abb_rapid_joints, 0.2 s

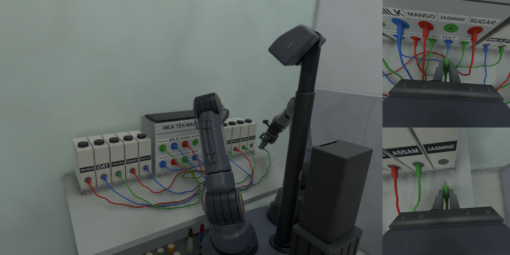R joints 21 33 -21 73 22 41 -52, 574 -527 85, 50 0 -86, -1 -100 0, 14. L joints -38 42 3 77 -44 56 58, 557 -67 182, 49 0 -87, 0 -100 0, 14. Torso joints 428. Base. Camera -468 657 632, 82 -50 -27, -52 -86 3
T_ROB_R: MoveAbsJ [21.3,33.5,-20.9,72.7,21.7,41.0,-52.1], vmax, fine, tool0;
T_ROB_R: g_MoveTo 13.8;
T_ROB_L: MoveAbsJ [-38.1,42.4,2.5,77.3,-43.6,56.0,58.1], vmax, fine, tool0;
T_ROB_L: g_MoveTo 13.7;
Set_torso [427.7];
Set_base [0.0,0.0,0.0];

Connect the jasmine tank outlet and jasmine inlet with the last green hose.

T_ROB_R: MoveAbsJ [21.7,35.7,-20.3,71.2,22.1,40.2,-52.1], vmax, fine, tool0;
T_ROB_R: g_MoveTo 0.0;
T_ROB_L: MoveAbsJ [-36.8,46.6,2.3,72.5,-43.5,55.2,56.5], vmax, fine, tool0;
T_ROB_L: g_MoveTo 0.0;
